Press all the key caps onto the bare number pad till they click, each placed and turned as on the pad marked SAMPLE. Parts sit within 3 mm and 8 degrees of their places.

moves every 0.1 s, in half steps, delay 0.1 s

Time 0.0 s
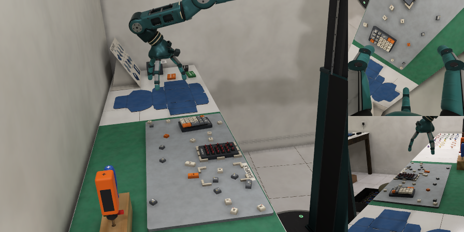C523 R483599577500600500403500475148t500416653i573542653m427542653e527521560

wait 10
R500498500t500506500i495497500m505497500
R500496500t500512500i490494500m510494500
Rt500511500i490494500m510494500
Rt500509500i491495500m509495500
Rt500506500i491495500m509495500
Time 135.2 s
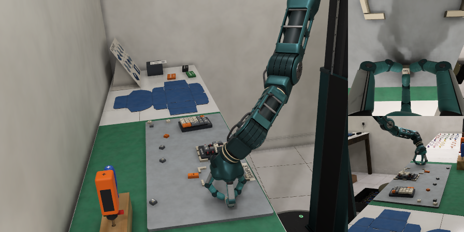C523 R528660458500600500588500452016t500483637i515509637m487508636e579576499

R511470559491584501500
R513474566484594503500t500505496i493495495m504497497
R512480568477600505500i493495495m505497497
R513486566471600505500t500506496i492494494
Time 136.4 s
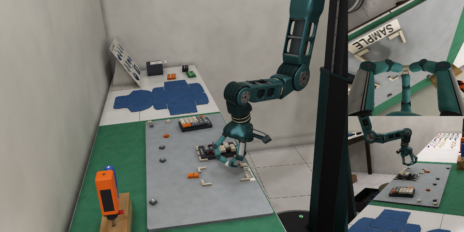C523 R533649491462589474429454447016t500483636i515509637m487508636e598593533

R508496549478598478500i493494494
R506496549482598473500i493494494
R508496551486596468500i493494494
R507496553487596464500i493493494
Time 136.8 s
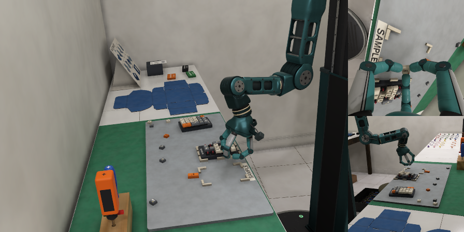C523 R535649502462592488408464515016t500483636i515509637m487508636e601594538

R507496558490594463500i493493494m505496497
R508496562492594461500i493493494m505496497
R511498567494596464500i493493494m505496497
R509500571494598468500i493493494
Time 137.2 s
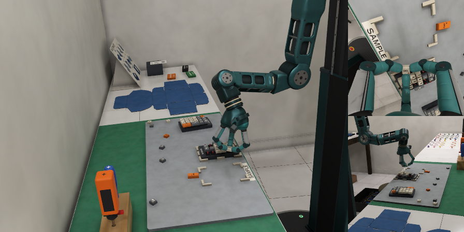C523 R538648514484599500433489573016t500483636i515509637m487508636e600593540

R510502574495600477500i493493494m505496496
R511504572498600487500i493493494m505496496
R512508563499592496500i493493494
R510508550502578501500i493493494m505496497
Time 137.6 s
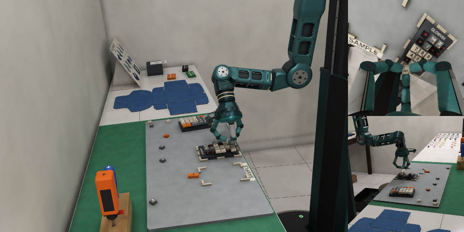C523 R540648529502600500497500600016t500483636i515509637m487508636e604594543

R508508532503556503500i493493494m505496497
R504508518503536503500i493493494m505496497
R500506506503520503500i493493494
R499504502t500504498i495494496m502498498
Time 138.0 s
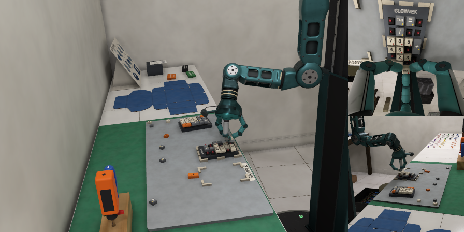C523 R542650536501600499540500592016t500483636i515509637m487508636e613594542

R500502500501502503500i495494496m502498498
Ri495494495m502498498
Rt500505497i495494495m502498498
Ri495494495m502497498
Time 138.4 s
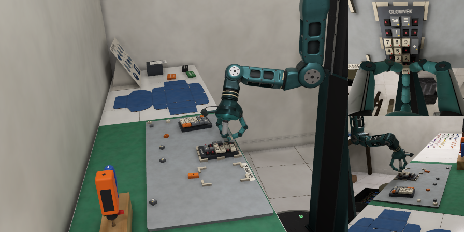C523 R542650537500600500544500590017t500483637i515509637m486508636e615594541

Ri494494495m503497498
Ri494494495m503497498
Ri494494495m503497498
Ri494493495m503497498
Ri494493495m503497498
R502510501i494493495m503497498
R504520501t500506497i494493495m503497498
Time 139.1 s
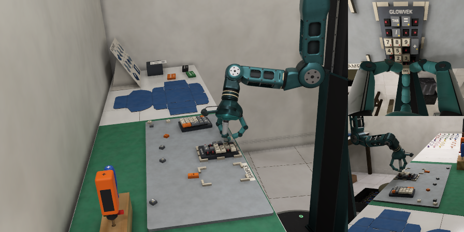C523 R542650536500600500543500590017t500483637i515509637m486508636e615594541

R504524501i493493494m503497497
R500520500t500506496i493493494m504497497
R500514500i493493494m504497497
R500506500t500504497i495494496m503497498
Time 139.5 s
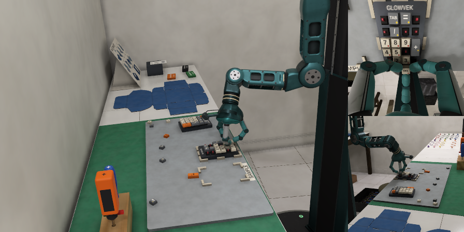C523 R542655537500600500543500590016t500483637i515509637m486508636e615594541

Rt500501500i498498499m501499500
Rt500500501i501500500m499500500
R500502500t500498501i501501500m499501500
Ri502501500m498501500
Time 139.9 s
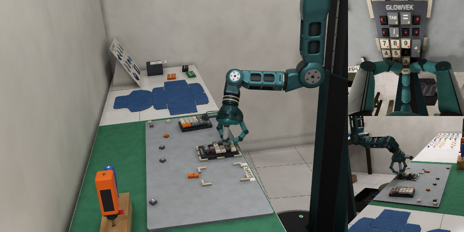C523 R542655537500600500543500590017t500483637i515509637m486508636e615594541

Rt500497501i502501500m498501500
Rt500497501
Rt500496501
hold
R501494498
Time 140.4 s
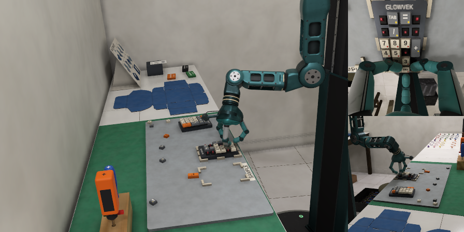C523 R542655537500600500543500590021t500481636i517510637m484509636e615594541

R503486499t500497502
R502488501t500499501m499500500
Rt500501500
Rt500502499
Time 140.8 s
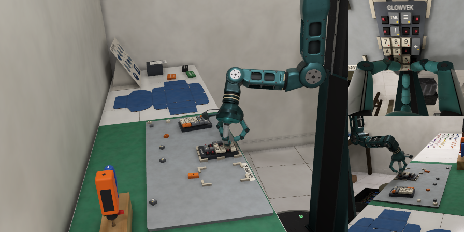C523 R542653537500600500543500590023t500478638i517510637m484509636e615594541

hold
Rt500504499i497498499m502499500
Rt500505499i495497499m504498500
Rt500505500
Rt500504500i496497500m504497500
